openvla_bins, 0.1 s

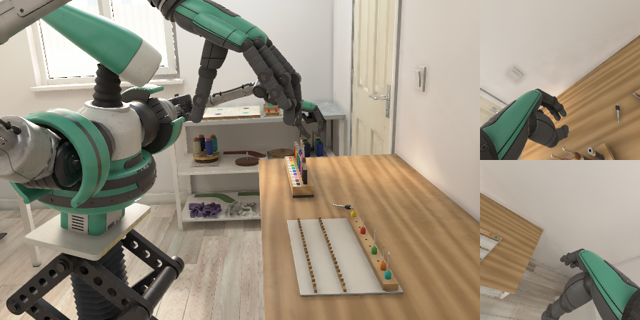R 3 -57 512, 5 96 28, 97 2 -24, 96, tips 15 -12 123, 21 106 124, 4 106 125, -13 107 122, -28 104 102. L 233 -85 1362, 32 90 29, -95 31 9, 15, tips 15 -31 124, 24 -62 125, 6 -62 125, -10 -40 65, -21 -39 59. Base. Camera 522, -5 -96 -28

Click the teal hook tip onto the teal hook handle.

128 128 128 128 128 128 255 128 128 128 128 128 128 128 128 128 128 128 128 128 128 128 130 134 109 129 134 132 46 128 132 129 128 126 129 128 126 129 128 128 129 128 128 130 128 128 128
